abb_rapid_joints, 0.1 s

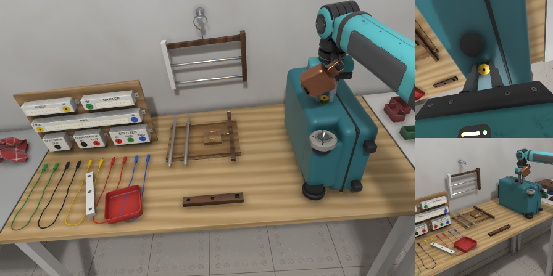R joints 13 7 82 0 91 -161, 714 -150 1054, 0 0 -100, -53 -85 0, 24. Camera 160 393 1570, 72 -22 -66, -39 -91 -12
MoveAbsJ [13.0,7.2,81.6,0.2,91.1,-161.0], vmax, fine, tool0;
g_MoveTo 24.1;

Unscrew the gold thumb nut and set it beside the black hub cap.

g_MoveTo 38.2;
